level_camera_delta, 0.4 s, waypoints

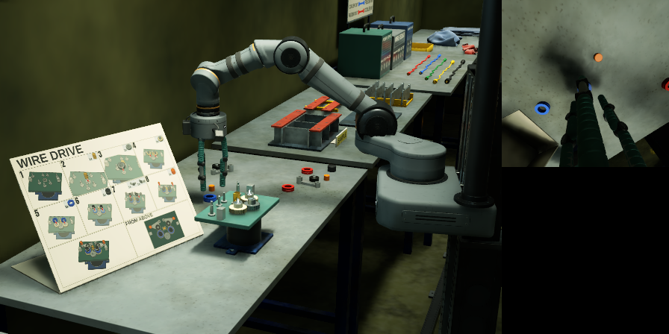R -113 645 1867, 1 100 1, 44 -1 90, 56. Base. Camera 699, 0 31 95, 100 -1 0

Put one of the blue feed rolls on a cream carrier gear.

R500514498500499500493 B500500500
